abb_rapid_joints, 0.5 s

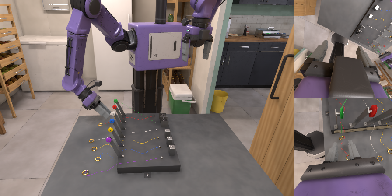R joints 139 30 -46 126 84 -68 6, 297 -373 900, 32 63 -71, 94 -29 17, 34. L joints 155 5 49 94 3 -88 77, 424 -4 1181, 0 0 -100, 0 -100 0, 94. Torso joints 787. Base. Camera 1078 -482 1376, -83 33 -45, 36 93 2
T_ROB_R: MoveAbsJ [139.3,29.9,-45.9,125.9,84.0,-68.2,5.8], vmax, fine, tool0;
T_ROB_R: g_MoveTo 33.7;
T_ROB_L: MoveAbsJ [154.9,4.6,48.8,93.5,3.2,-87.7,77.4], vmax, fine, tool0;
T_ROB_L: g_MoveTo 94.0;
Set_torso [786.7];
Set_base [0.0,0.0,0.0];

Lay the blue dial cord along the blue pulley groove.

T_ROB_R: MoveAbsJ [130.1,13.0,-38.2,108.8,79.5,-61.6,27.8], vmax, fine, tool0;
T_ROB_L: MoveAbsJ [154.9,4.6,48.8,93.6,3.1,-87.6,77.4], vmax, fine, tool0;
Set_base [0.1,0.0,0.0];
